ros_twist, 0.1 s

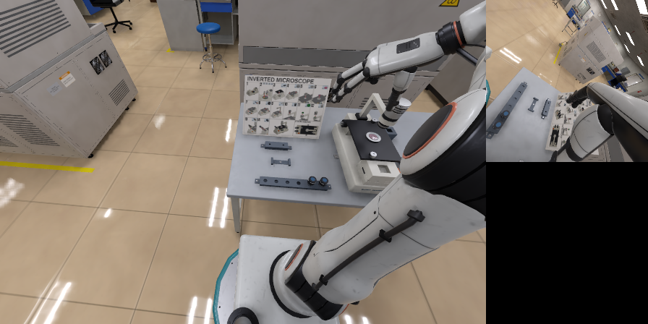R 537 -175 1098, 22 -6 -97, 26 97 0, 136, tips 21 -15 175, 33 148 177, 9 146 177, -14 57 93, -30 55 85. Base. Camera 15 162 1435, 59 5 -80, 9 -100 0

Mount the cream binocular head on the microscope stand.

twist: {linear: {x: -0.001, y: -0.022, z: 0.003}, angular: {x: 0.00, y: 0.00, z: 0.00}}
gripper: {position: 0.136}
thumb: {thumb_x: -0.001, thumb_y: 0.035, thumb_z: 0.006}
index: {index_x: -0.002, index_y: -0.070, index_z: 0.014}
middle: {middle_x: -0.005, middle_y: -0.093, middle_z: 0.009}
ring: {ring_x: 0.000, ring_y: 0.000, ring_z: 0.000}
little: {little_x: 0.000, little_y: 0.000, little_z: 0.000}
cmd_vel: {linear: {x: 0.000, y: 0.000}, angular: {z: 0.00}}
